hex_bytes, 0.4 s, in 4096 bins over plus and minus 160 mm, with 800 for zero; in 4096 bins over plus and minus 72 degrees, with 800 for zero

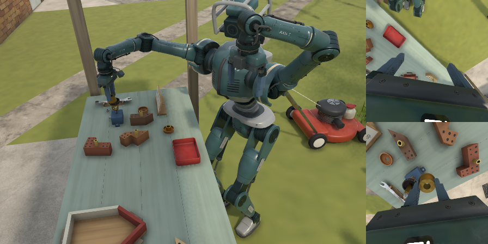R -377 723 1267, 0 100 0, -22 0 -97, 37. L 184 485 884, 0 100 0, 63 0 -77, 110. Base. Camera 919, -2 57 82, 100 4 0

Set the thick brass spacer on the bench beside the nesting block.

8CD9F4BD98027F996EB36800800800800800800000800800800
